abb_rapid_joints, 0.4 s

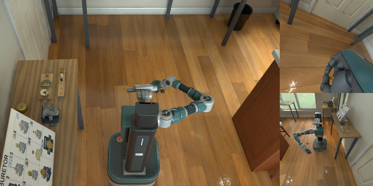R joints 82 69 -94 115 96 -46 -21, 465 -157 428, 0 0 -100, 46 89 0, 0, tips 18 38 106, 19 54 107, 7 45 64, -10 42 58, -22 41 52. Torso joints 193. Base. Camera -826 168 2193, 58 -10 -81, -3 -99 9
MoveAbsJ [82.5,68.6,-93.7,115.4,95.6,-46.2,-21.2], vmax, fine, tool0;
g_MoveTo 0.0;
Set_thumb [18.0,38.3,105.6];
Set_index [19.5,53.9,107.3];
Set_middle [6.7,44.5,64.2];
Set_ring [-10.4,41.6,57.7];
Set_little [-21.6,41.1,52.2];
Set_torso [193.0];
Set_base [0.0,0.0,0.0];

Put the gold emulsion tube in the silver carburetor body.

MoveAbsJ [93.6,64.6,-89.4,116.2,98.1,-55.9,-8.1], vmax, fine, tool0;
g_MoveTo 0.1;
Set_thumb [18.3,40.8,104.5];
Set_index [19.5,51.6,106.2];
Set_middle [6.7,44.6,64.2];
Set_ring [-9.8,41.1,58.1];
Set_little [-21.2,41.1,52.0];
Set_torso [189.4];
